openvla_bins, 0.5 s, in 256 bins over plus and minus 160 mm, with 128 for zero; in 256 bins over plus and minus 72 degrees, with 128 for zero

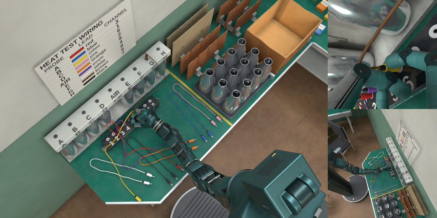R -154 11 1552, -72 -31 62, 32 65 69, 22, tips 0 29 106, 12 7 136, -13 7 136. Base. Camera 1505, 1 -39 -92

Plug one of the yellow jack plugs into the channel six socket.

128 133 137 128 128 128 11 128 128 126 128 128 128 128 128 128 128 128 128
